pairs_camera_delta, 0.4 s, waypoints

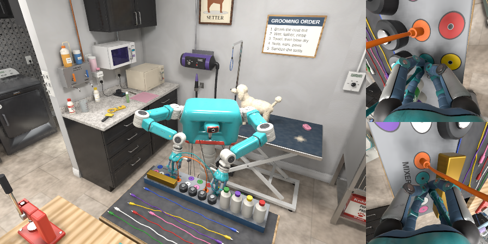R -59 307 1345, -18 97 19, -93 -10 -35, 6, tips 0 -3 120, 12 0 121, 0 16 122, -6 0 122. L 194 392 1241, -25 94 22, -15 -26 95, 3, tips 0 0 122, 14 0 121, 0 -16 122, -8 0 123. Base. Camera 1923, -1 -88 -48

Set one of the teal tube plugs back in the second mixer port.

R: position x=+0 y=+2 z=+1 rotation rx=+0.9 ry=+0.2 rz=-0.3 grip=-6 thumb thumb_x=+0 thumb_y=+27 thumb_z=-25 index index_x=-39 index_y=+0 index_z=-40 middle middle_x=+0 middle_y=-40 middle_z=-39 ring ring_x=+40 ring_y=+0 ring_z=-47 | L: position x=+0 y=+5 z=+3 rotation rx=-0.1 ry=+0.3 rz=-0.5 grip=-3 thumb thumb_x=+0 thumb_y=-12 thumb_z=-8 index index_x=-16 index_y=-3 index_z=-9 middle middle_x=-3 middle_y=+20 middle_z=-11 ring ring_x=+20 ring_y=+0 ring_z=-13 | base forward=+1 left=+0 turn_left=+0.0
